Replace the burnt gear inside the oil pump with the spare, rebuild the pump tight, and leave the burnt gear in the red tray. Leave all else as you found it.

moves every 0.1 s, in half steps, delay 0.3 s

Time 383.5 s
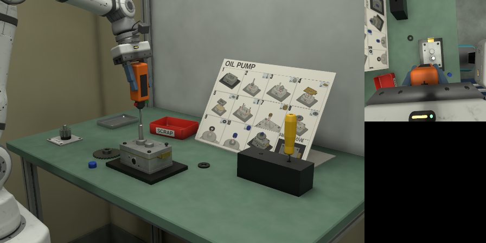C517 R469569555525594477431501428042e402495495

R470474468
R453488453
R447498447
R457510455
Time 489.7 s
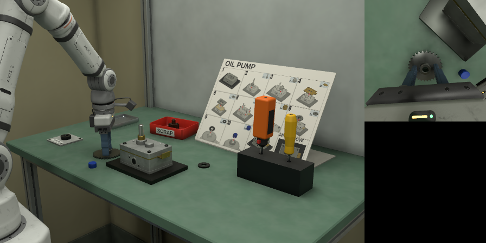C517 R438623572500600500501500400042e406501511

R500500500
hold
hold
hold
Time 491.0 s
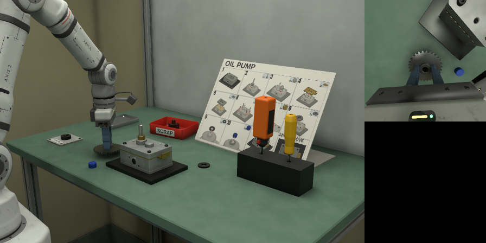C517 R439617570500600500501500400028e405499507

R549412457
R559428450
R568448442
R570472440
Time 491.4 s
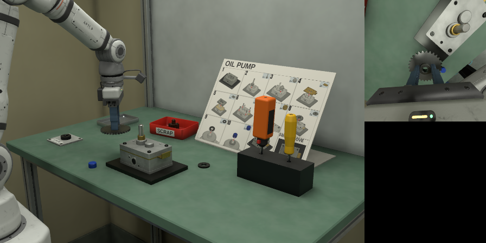C517 R448598563500600500501500400028e402495495

R564490444
R547504459
R528510476
R511508491
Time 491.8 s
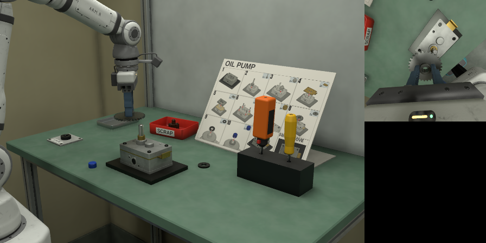C517 R461587551500600500501500400028e402493488

hold
R500500500
hold
hold
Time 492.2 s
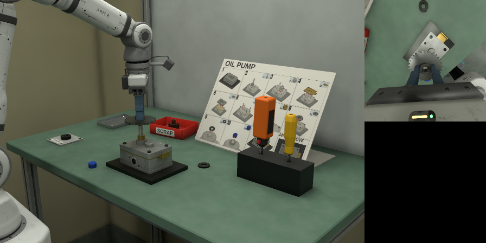C517 R468588545500600500501500400028e404493488

R500506500
R500514500
R500518500
R500520500
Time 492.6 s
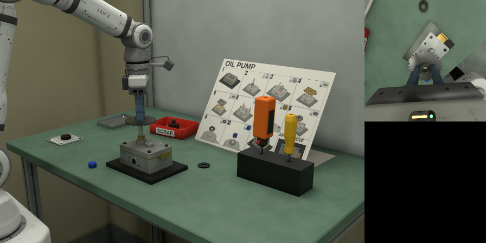C517 R468588545500600500501500400028e404493488

R498526500
R498534500
R500530500
R500520500
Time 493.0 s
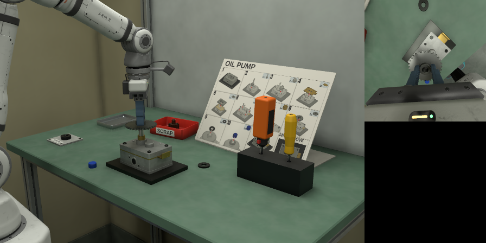C517 R468592545500600500501500400028e406494489

hold
hold
hold
R500500500500500500513
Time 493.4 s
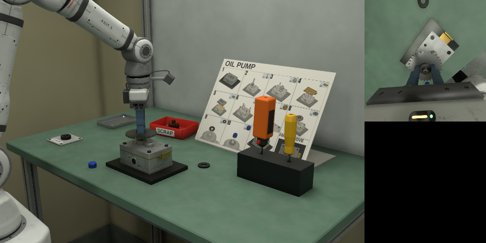C517 R468598545500600500501500400028e408495491

hold
hold
hold
R500498500
R500482500
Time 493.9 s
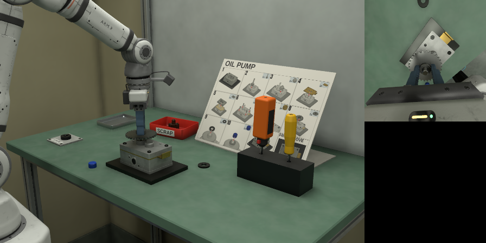C517 R468599545500600500501500400034e408495491

R500464500
R504448498
R512446499
R538466498
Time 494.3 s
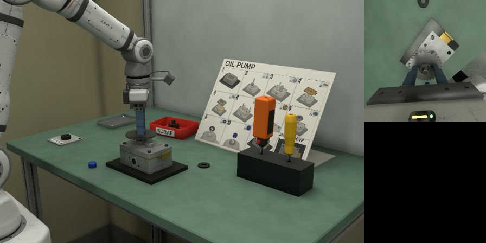C517 R468598546500600500501500400041e407495490

R564492498500500500504
R586520497
R596536496500500500505
R598546496
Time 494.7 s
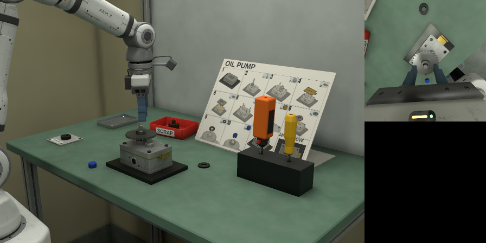C517 R471588545500600500501500400041e406494489

R596554496
R588564496
R580572497
R568576498
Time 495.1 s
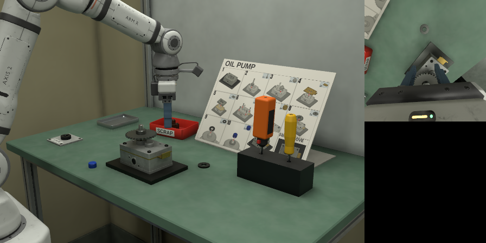C517 R490594545500600500501500400046e420500495

R556574498
R538560498
R524540498
R512518499
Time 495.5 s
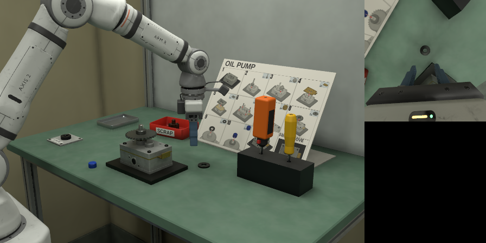C517 R507608544499600500501500400046e435509501

hold
hold
hold
hold
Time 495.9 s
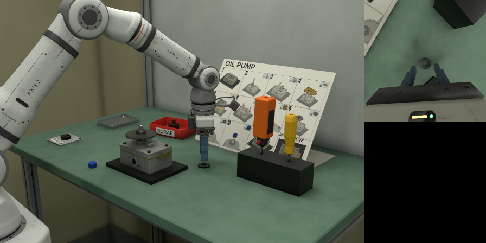C517 R513618543500600500501500400046e442515503

R500514500
R498528500
R498536500
R500530502
R500518500
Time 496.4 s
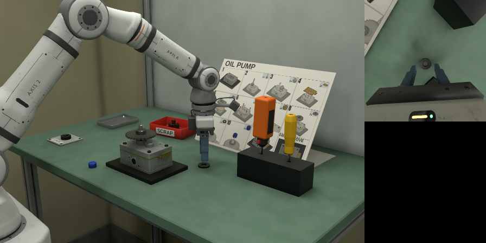C517 R513618543500600500501500400046e442515503

hold
hold
R500498500500500500460
R500498500500500500460
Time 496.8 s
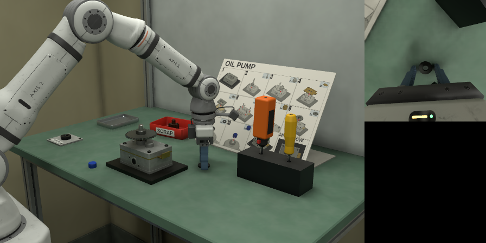C517 R513625544500600500501500400046e444517504

R500500500500500500460
R500500500500500500460
R500500500500500500465
hold
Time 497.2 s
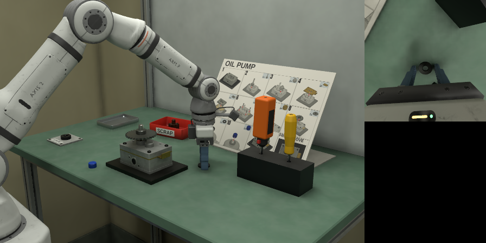C517 R513624544500600500501500400043e444517504

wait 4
R496482500
R490462499
R476434500
R458420501
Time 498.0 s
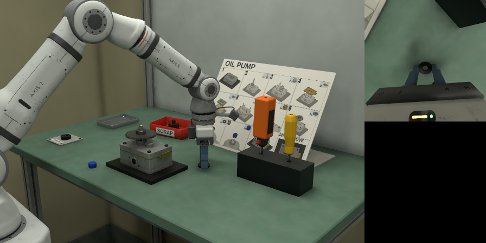C517 R513624544500600500501500400034e444516504

R444410502
R434410502
R422418503
R414430503
